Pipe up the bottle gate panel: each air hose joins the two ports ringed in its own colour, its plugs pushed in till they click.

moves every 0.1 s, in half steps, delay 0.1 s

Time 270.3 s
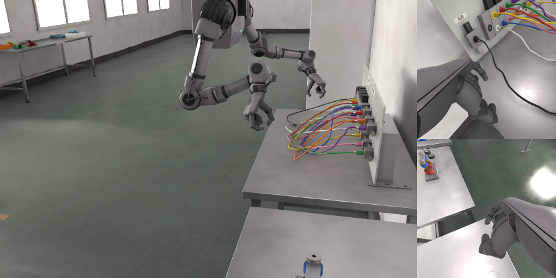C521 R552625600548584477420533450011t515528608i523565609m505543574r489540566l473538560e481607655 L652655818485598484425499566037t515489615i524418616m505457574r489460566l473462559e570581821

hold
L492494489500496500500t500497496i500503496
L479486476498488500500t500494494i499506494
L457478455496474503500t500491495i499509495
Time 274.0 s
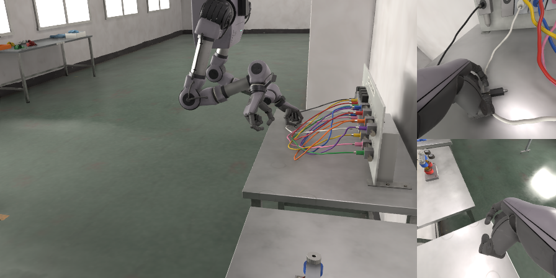C521 R552625600549584477420533450011t515528608i523565609m505543574r489540566l473538560e481607655 L611679763511593466410495457010t516472607i522438609m505456574r489460566l473462559e507605775

Lt499501502i500505500
Li500505500
Li500505500
Li499505500
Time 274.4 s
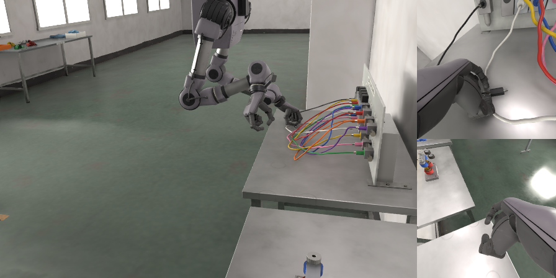C521 R552625600548585477420533450011t515528608i523565609m505543574r489540566l473538560e481607655 L611679763511593466410495457007t517472606i522443610m505456574r489460566l473462559e507605775

Li499506499
Li499506499
Li499505499
Li500502499
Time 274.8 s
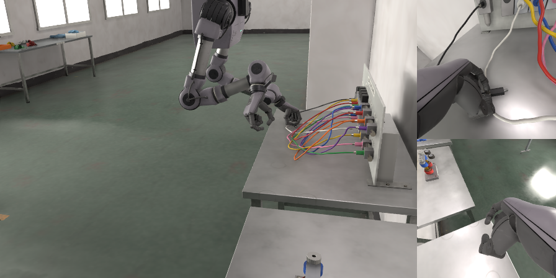C521 R552625600548585477420533450011t515528608i523565609m505543574r489540566l473538560e481607655 L611679763511593466410495457004t517472606i521450609m505456574r489460566l473462559e507605776

L498498500t499496501i500503498m500500499r500500499l500500499
L498482500500496500500t499491499i499507495m500500497r500500497l500500497
L497458507500488498500t500488497i499510493
L497438515500478498500t501487495i499511492m500500497r500500497
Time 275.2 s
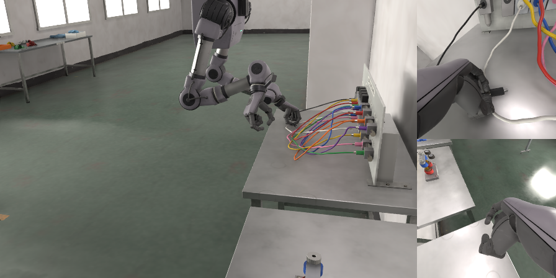C521 R552625600548585477420533450011t515528608i523565609m505543574r489540566l473538560e481607655 L611678763511593466410495456001t516470608i521452609m505456573r489460565l473462558e506605776

L495442517500480500500t502487495i499511492m500500497r500500497l500500498
L496460513500486500500t502487495m500500497l500500498
L498480509502492500500t502487495i499512492m500500497r500500497l500500498
L499494504m500500497l500499498
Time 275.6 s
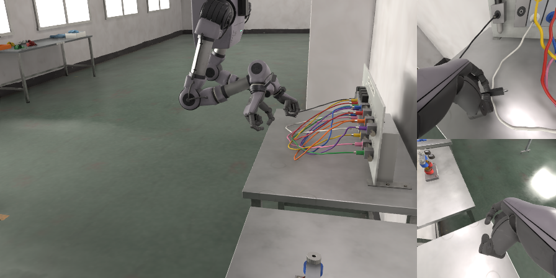C521 R552625600549584477420533450011t515528608i523565609m505543574r489540566l473538560e481607655 L610666766516593468417495445000t515469608i521452609m505456569r489460561l473462555e502603776

L500500500500500500500t502487495m500500497r500499497l500499498
L500500500
L502498500t502486494m500500497r500499498l500499498
L507488497496496503500
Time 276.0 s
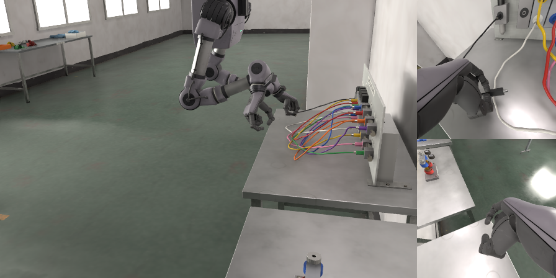C521 R552625600548584477420533450011t515528608i523565609m505543574r489540566l473538560e481607655 L610666766517593468418496443000t515469609i521453609m505456566r488459558l473461553e502603776

L519474494493488505500m500499498r500499498
L537458491488478511500
L550446486484468513500
L562444484481462516500
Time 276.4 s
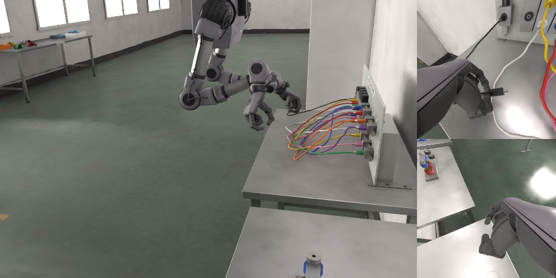C521 R551625600548585477420533450011t515528608i523565609m505543574r489540566l473538560e481607655 L614660765516592465423489437000t515468609i521453609m505456563r488458556l472461551e506605775

L564452482479460518500
L564462484479462518500
L564470482479462518500
L566478481479460518500
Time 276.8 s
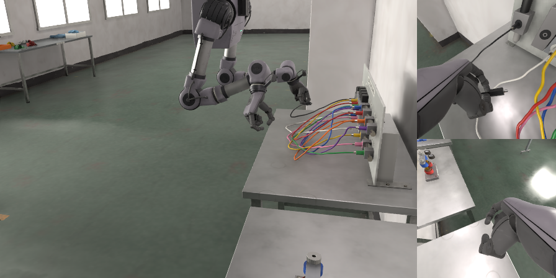C521 R552625600549584477420533450011t515528608i523565609m505543574r489540566l473538560e481607655 L627650761517588456446470421000t515468608i521453610m505455563r488458556l472461551e524610770

L568482481479460518500
L570488480479460518500
L570494482479460518500
L572504480479462518500
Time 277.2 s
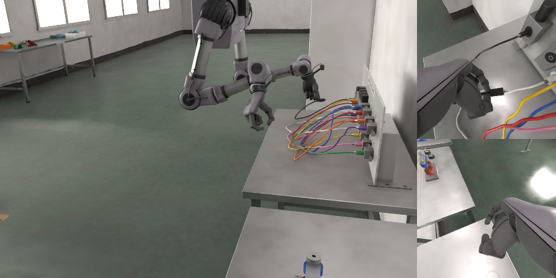C521 R552625600549584477420533450011t515528608i523565609m505543574r489540566l473538560e481607655 L642646757520582447477451416000t515468608i521453610m505455563r488458556l472461551e546611767

L577510477479460518500
L577516477481464516500
L572522480484470513500
L552524486491482508500
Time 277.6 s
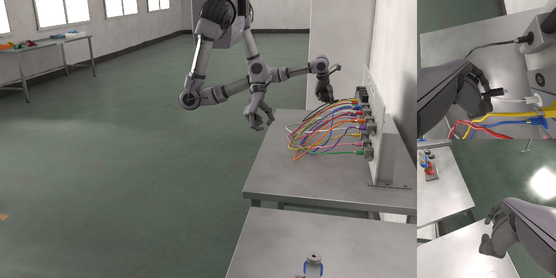C521 R552625600549584477420533450011t515528608i523565609m505543574r489540566l473538560e481607655 L658648752526576441508437422000t515468608i521453610m505455563r488458556l472461551e566607764

L533518490496492503500
L513510493
hold
L500500500
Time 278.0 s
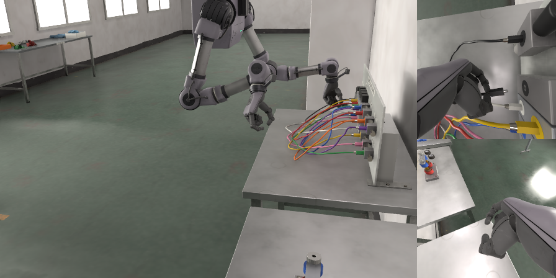C521 R552625600549584477420533450011t515528608i523565609m505543574r489540566l473538560e481607655 L667651749528575440517434426000t515468608i521453610m505455563r488458556l472461551e575603761

hold
L502500500
L506502499
L514504499
L524504497
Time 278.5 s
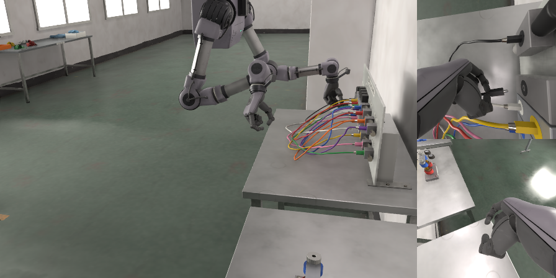C521 R552625600548585477420533450011t515528608i523565609m505543574r489540566l473538560e481607655 L667652749528575440517434426000t515468608i521453610m505455563r488458556l472461551e575603761

L534504495
L533502494
L526500495
L516498497
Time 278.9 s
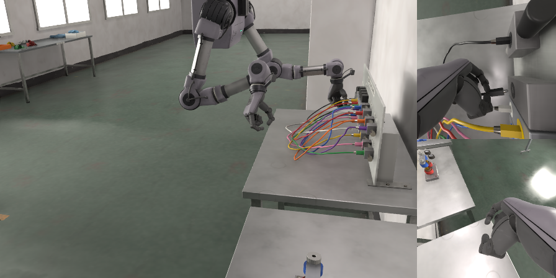C521 R552625600549584477420533450011t515528608i523565609m505543574r489540566l473538560e481607655 L673653748528575440517434426000t515468608i521453610m505455563r488458556l472461551e581600759

L510498498
L506492501
L505488505
L508486509
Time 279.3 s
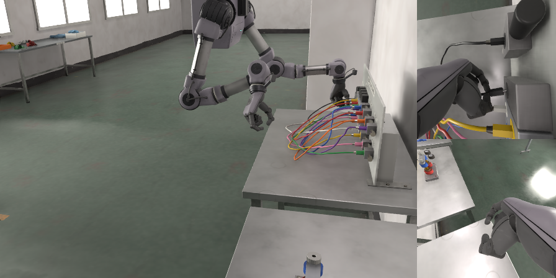C521 R551625600548585477420533450011t515528608i523565609m505543574r489540566l473538560e481607655 L675652748528575440517435426000t514468608i521452610m505455563r488458556l472461551e583598759

L509486506
L509486504
hold
hold
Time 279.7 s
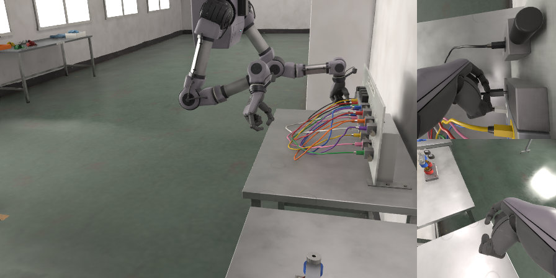C521 R551625600548585477420533450011t515528608i523565609m505543574r489540566l473538560e481607655 L675651749528575440517435426000t514468609i521452610m505455563r488458556l472461551e584598760

hold
hold
L514490499
L520488496
L524486495
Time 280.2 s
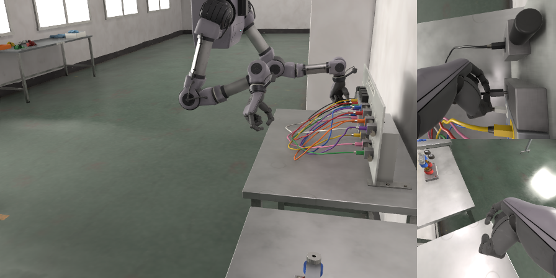C521 R551625600548585477420533450011t515528608i523565609m505543574r489540566l473538560e481607655 L675651749527575440518435426000t514468609i521452610m505455563r488458556l472461551e584598760

L527484495
L529482492
L533480490
L538478486
